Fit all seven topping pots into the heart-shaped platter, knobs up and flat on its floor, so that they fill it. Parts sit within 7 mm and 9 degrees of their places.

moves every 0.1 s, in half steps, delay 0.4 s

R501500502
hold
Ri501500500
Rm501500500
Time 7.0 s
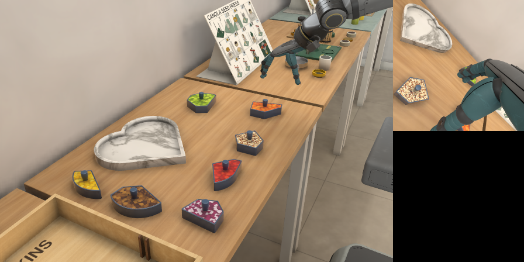C531 R556606503500600500416500553081t513490603i520589604m505590605e656543483

Ri502500500m502500500
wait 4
Ri500499500
R508500508500492500500t500506501i500491501m500494500
R519500518500484500500t500511501i500486501m500488500
R541500535499466498500t500512501i500487500m500488500
R563498551500448500500t500512500i500488500m500488500
R586498570500430500500t500511500i500488500m500488500
R601500583498416501500t500512500i500488500m500488500
R610514590498406501500t500512500i500495500m500488500
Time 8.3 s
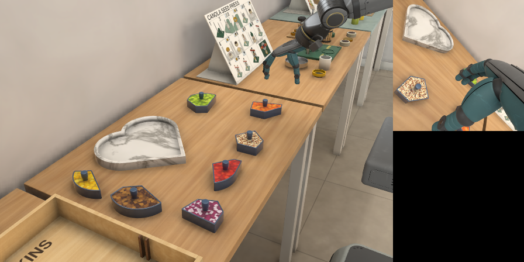C531 R557607504500600500413500549069t513498605i520577605m505581605e657543483

R614534593499400503500t500509500i500495500m500495500
R616572592499400503500t500503500m500495500
R616608592499400503500i500499500m500499500
R606632585499408503500t500506499i500496499m500495499
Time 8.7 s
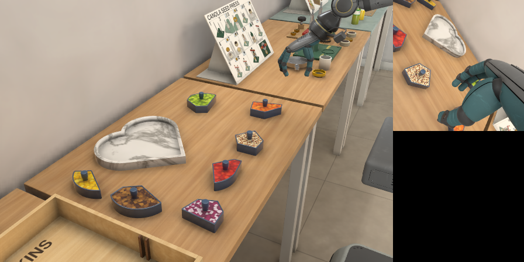C531 R571607515501600500401501516041t513511605i520563605m505567605e666543483

R594638577502418504500t500502500i500499500m500499500
R574616560502438504500t500506499i500497500m500497499
R552588545503456503500t500499500i500501500m500501500e381526536
R531552526503474501500i500501500
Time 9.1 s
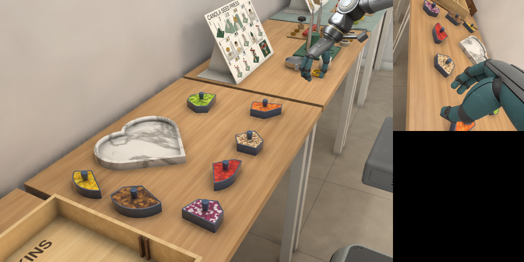C531 R589618528502600499407501463032t513517605i520560605m505561605e665543489

R514526513
hold
hold
hold
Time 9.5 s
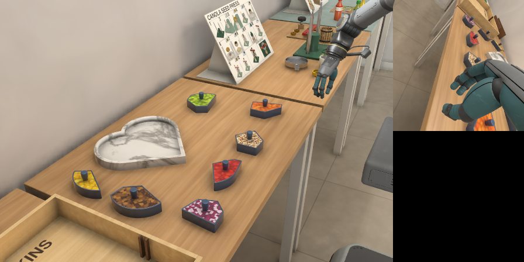C531 R600636537500600499424499435026t513521604i520558605m505559605e643545496

R501500502
R500500500
R494498492500494500500
R486498478500486500500
R469494452500472500500
R453492431500458500500
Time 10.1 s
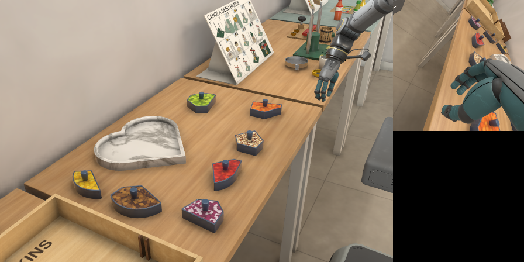C531 R601638539500600500426500432028t513519604i520559605m505560605e638547498

R441490414500448500500
R439490409498446501500
R449492422498454501500
R462494442498466501500
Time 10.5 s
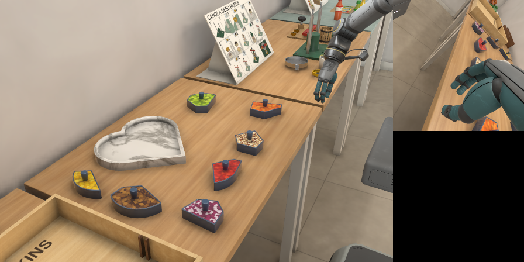C531 R598638534500600500432500426028t513519604i520559605m505560605e638546497

R477496466
hold
R498498494500496500500
hold
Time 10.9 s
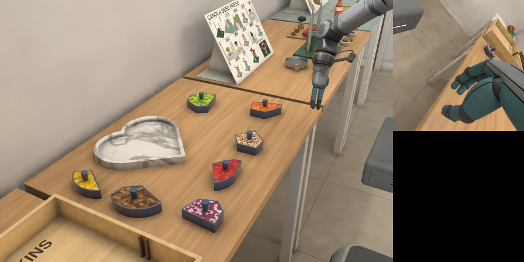C531 R589636521500600500455500411028t513519604i520559605m505560605e638546494

hold
hold
hold
hold
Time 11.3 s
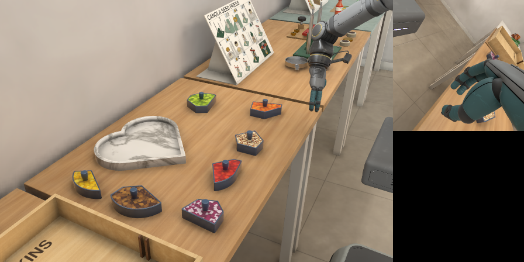C531 R588636518500600500460500408028t513519604i520559605m505560605e637546494

R499500503
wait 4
B503505500
B507514500
B512524500
B517533500
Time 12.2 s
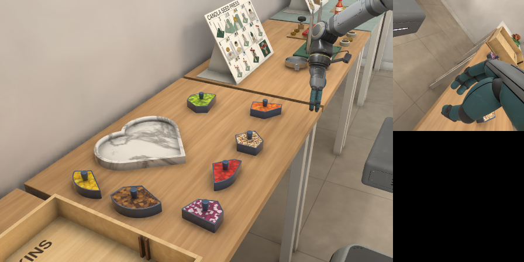C531 R588636518500600500460500408028t513519604i520559605m505560605e637546494

B522541500
B526549500
B528554500
B530558500
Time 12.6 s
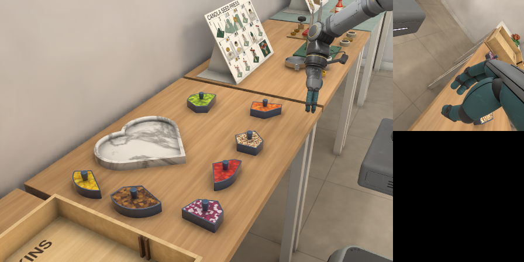C531 R583636515500600500460500408028t513519604i520559605m505560605e632546491

B531560499
B532561499
B532560500
B530558500
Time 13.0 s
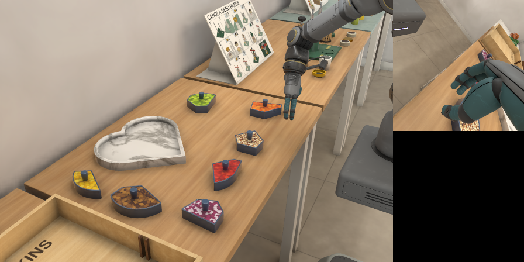C531 R563636504500600500460500408028t513519604i520559605m505560605e612546479

B527553500
B524547500
B521539500
B516531500
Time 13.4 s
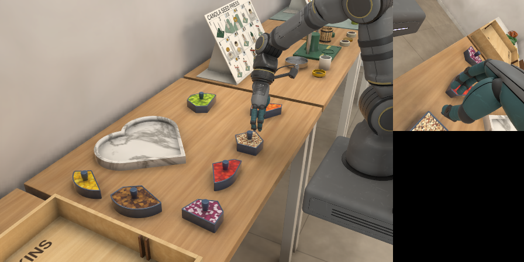C531 R535636488500600500460500408028t513519604i520559605m505560605e581546462

B511522500
B506512500
hold
hold
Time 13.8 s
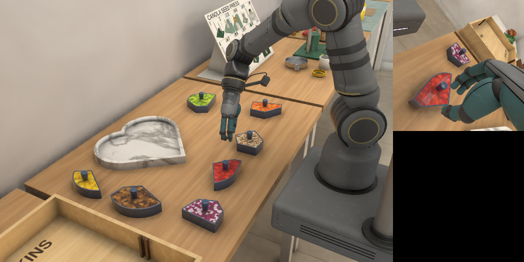C531 R518636478500600500460500408028t513519604i520559605m505560605e568546453

hold
hold
hold
hold
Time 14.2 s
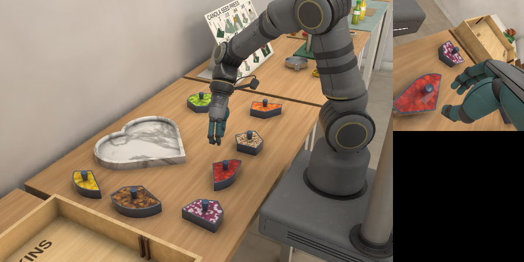C531 R513636475500600500460500408028t513519604i520559605m505560605e562546450

R503508497
R506518489
R515532474
R521540463
R521548463t500504500i500498500m500499500
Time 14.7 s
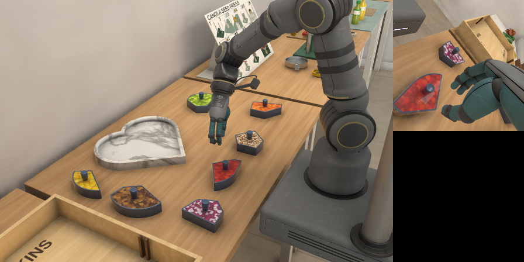C531 R513636475500600500460500408028t513519604i520559605m505560605e562546450

R515554470t500502500
R509556481t500501500i500499500
R505552491t500505499i500498500m500497500
R504540498t500504500i500496500m500496500
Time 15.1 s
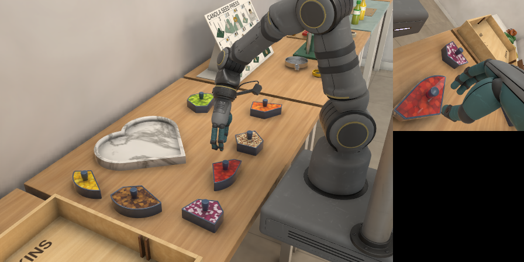C531 R514640472500600500460500408028t513519604i520559605m505560605e562546450

R501530502i500496500m500496500
R500518500t500502500i500495500m500496500
Rt500503500i500495500m500496500
Ri500495500m500496500
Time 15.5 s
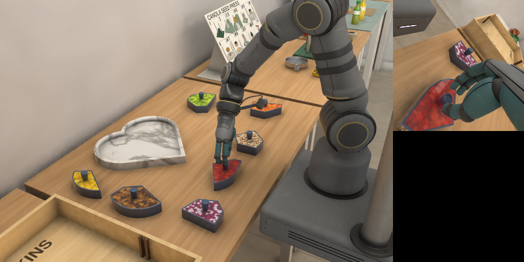C531 R516648468500600500460500408024t513522604i520557605m505558605e559547450

Rt500498500i500501500m500496500
Ri500501500m500495500
Rt500504499i500497499m500500499
Rt500507499i499495499m500499499
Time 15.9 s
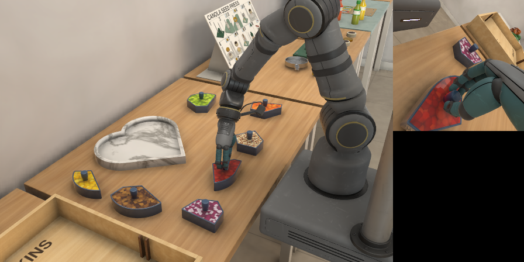C531 R516652467500600500460500408015t513526604i520552605m505553605e556548451

Rt500506499m500500499
Rt500506499m500498499
Rm500497499
R501498502t501507498i500496499
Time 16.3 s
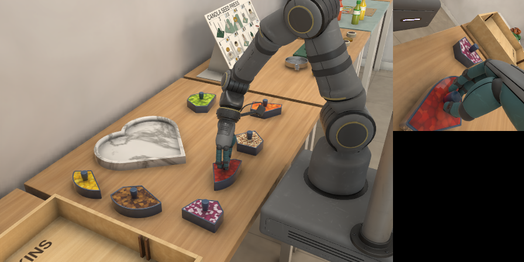C531 R516652467500600500460500408013t513525604i520551605m505551605e556548451

R501490502i500495499
R501478502t501507498m500497499
R500456500
R498434501
R489416505500504500500
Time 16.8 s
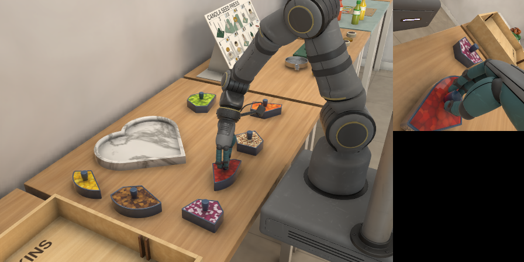C531 R516652467500600500460500408012t513526604i520550606m505551605e556548451

R473412509500510500500t501508498i498495498
R447424519500522500500t501509498i498494498m500496499
R419444524498534501500t501510497m500495498
R388466533498546501500
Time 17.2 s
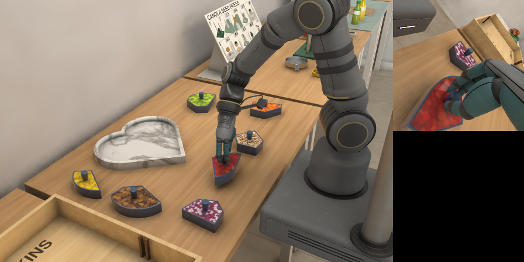C531 R516645467500600500460500408012t513526604i521550606m505551605e561547450

R365484541498554501500
R351494544499560503500m499496498e414532498
R346498547499564503500
R343498546501564502500
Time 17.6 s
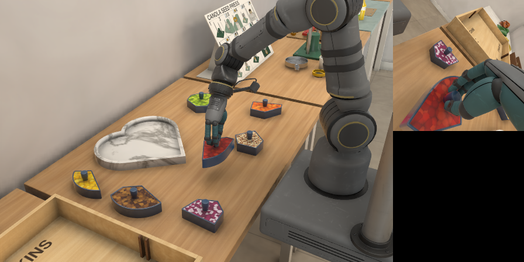C531 R508634470500600500449500414011t513526604i520550606m506550605e566545449

R341498547501566502500
R341500547499566503500
R343502546500564504500
R355508543500560504500
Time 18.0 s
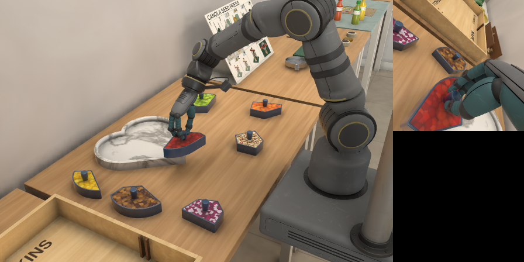C531 R483633478500600499422500437011t513527604i520550606m505550605e551551449

R372518538502552504500e427568497
R403538529502540504500
R433556520502528504500
R460556513501518502500
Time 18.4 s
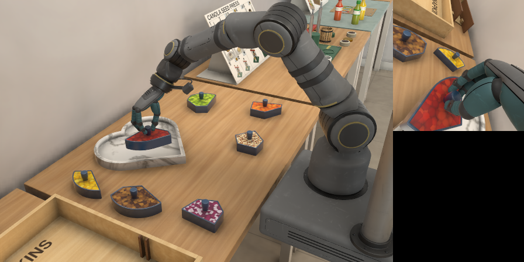C531 R461633484500600499407500463011t513527604i520550606m505550605e541557449

R482546508
R493528505
hold
R501504502501500502500
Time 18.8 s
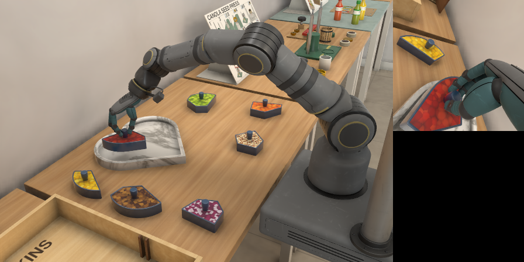C531 R446639488499600500402499483011t513527604i520550606m505550605e531567449

hold
Ri499493497m500497499
hold
hold
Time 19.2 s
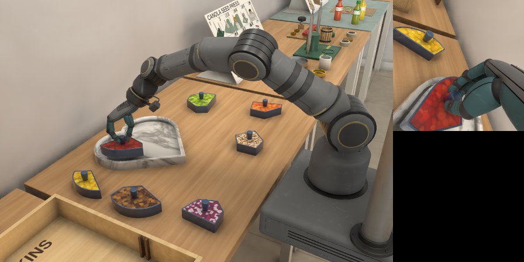C531 R445644489499600500401499486011t513527604i520550606m505550605e528570450

hold
hold
R503496501
hold
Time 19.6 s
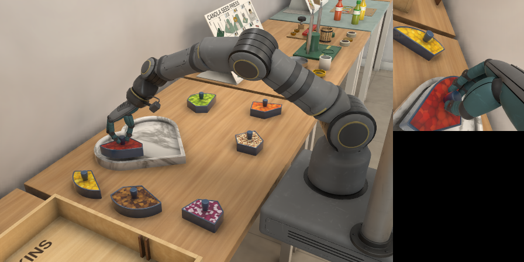C531 R445644488498600500401498486011t513527604i520550605m505550605e529570450

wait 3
R501502502
R501506502499502498500
R503510501
R502512499
R502512499500502500500
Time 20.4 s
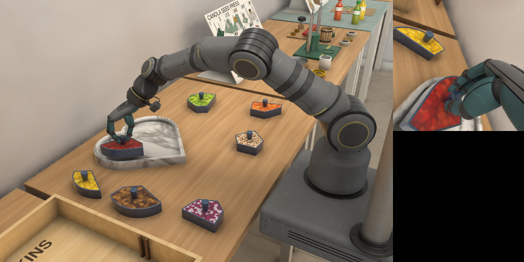C531 R445644488498600500401498486011t513527604i520550605m505550605e529570450

R500514500
R500514500
R501514497
R501514497
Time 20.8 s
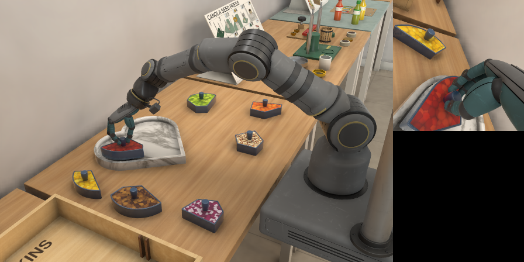C531 R445646488499600500401499487011t513527604i520550605m505550605e528571450

R501514497
R502512499
R501508502
R501504502
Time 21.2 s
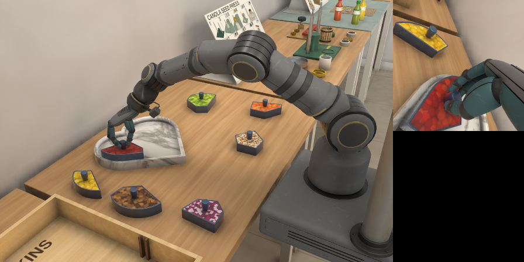C531 R445648488499600500401499487011t513527604i520550605m505550605e528571450

hold
hold
Rt501505499i499497499m500499500
R500498500t501500500i500501500m500500501
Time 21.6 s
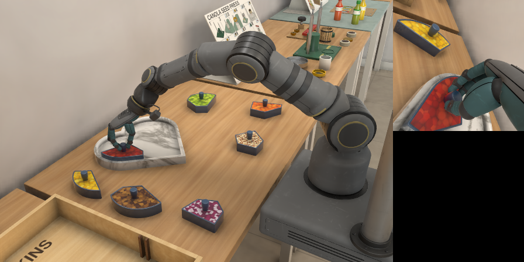C531 R445650488499600500401499487011t512527604i520549605m505550605e528572450

R500492500t500499500m500501500
R500482500t500498500i500501500m500502500
R502466499t500498500i500502500m500502499
R502450499t500498500i500503500m500503500
R505440491500492500500t500494500i500508500m500507500
R507436480500484500500t500496500e515478489
R514446457500466500500e517478488
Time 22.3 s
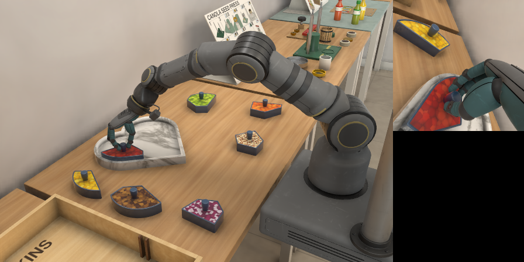C531 R445649488499600500401499487014t512525604i520551605m505552605e528572450

R521460432500450500500
R529476407499430498500
R534488387499416498500
R538496375499406498500m501501500
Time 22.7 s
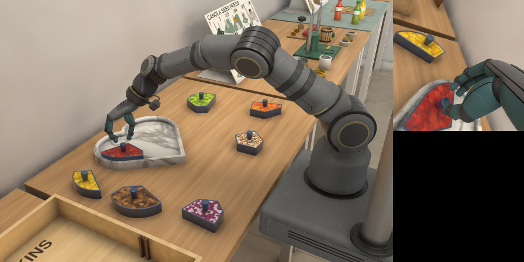C531 R445641487499600500401499484025t512520604i520558605m505558605e530568449

R539500372499404498500
R535500380500410500500
R533500394500420500500
R526500419500438500500t501499500
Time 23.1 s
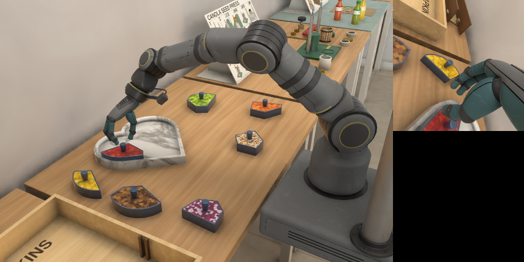C531 R449636474499600500411499454027t512520604i520559605m505559605e533565447

R519500444499456498500e493506483
R510500467
hold
R502500495500496500500
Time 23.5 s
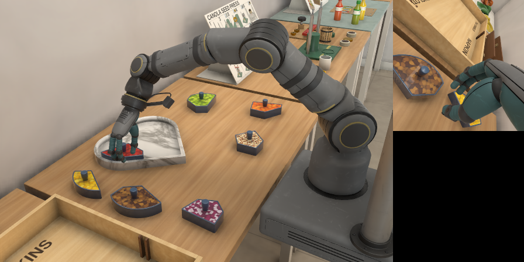C531 R454636455499600500443500418028t512519604i520559605m506560605e533564446

hold
hold
hold
R503508497
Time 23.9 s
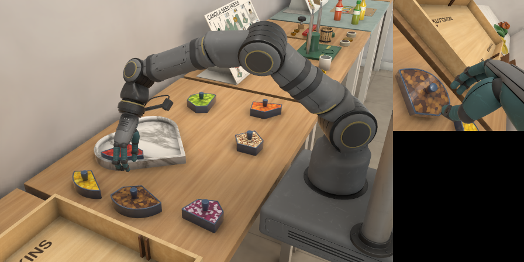C531 R456636448500600500460500408029t513519604i520559605m506560605e532565444

R504518489
R508528473
R512538462
R512546462t500505500i499498500m500498500
